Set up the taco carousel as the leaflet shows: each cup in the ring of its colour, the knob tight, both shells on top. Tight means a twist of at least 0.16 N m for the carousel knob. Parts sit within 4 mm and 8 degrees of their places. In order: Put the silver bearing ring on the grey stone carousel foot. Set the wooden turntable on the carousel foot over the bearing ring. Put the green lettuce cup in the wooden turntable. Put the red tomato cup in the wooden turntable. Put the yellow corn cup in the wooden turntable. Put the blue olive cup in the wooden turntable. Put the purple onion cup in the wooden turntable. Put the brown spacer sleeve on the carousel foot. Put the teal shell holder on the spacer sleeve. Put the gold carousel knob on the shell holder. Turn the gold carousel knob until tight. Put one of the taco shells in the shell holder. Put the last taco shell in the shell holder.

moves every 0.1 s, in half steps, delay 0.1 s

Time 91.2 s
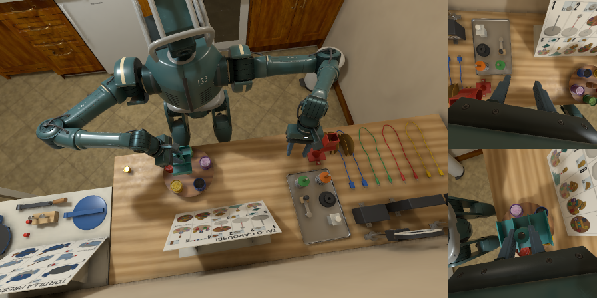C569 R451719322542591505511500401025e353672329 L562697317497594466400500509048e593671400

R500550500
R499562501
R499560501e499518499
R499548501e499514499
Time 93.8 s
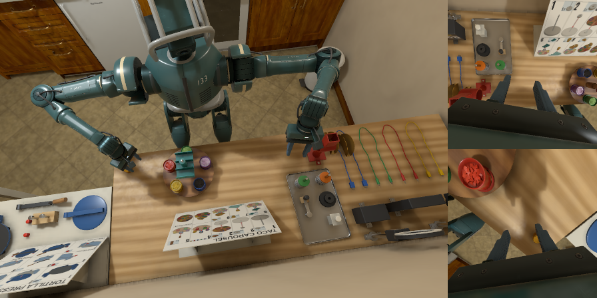C569 R388754326509600496452500412052e327683372 L562697317497594466400500509048e593671400

R411552508508524512500
R432540506506520511500
R455526505505512507500
R479512502502506504500
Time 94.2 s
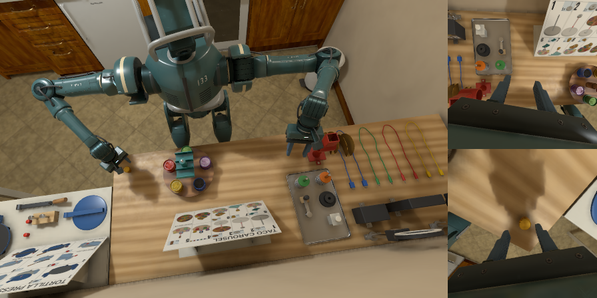C569 R372764327501600500438500421052e325682380 L562697317497594466400500509048e593671400

R494504500
hold
hold
R504512496
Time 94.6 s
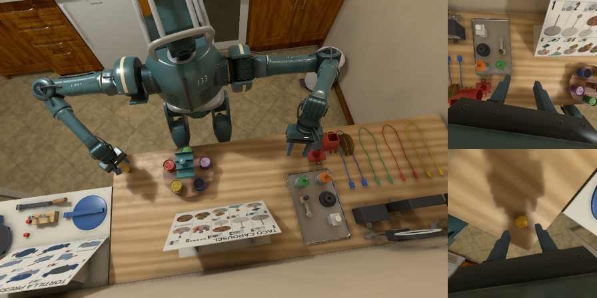C569 R370765328499600500437500422052e325682381 L562697317497594466400500509048e593671400

R508526494
R508534494
R506536497
R501534499
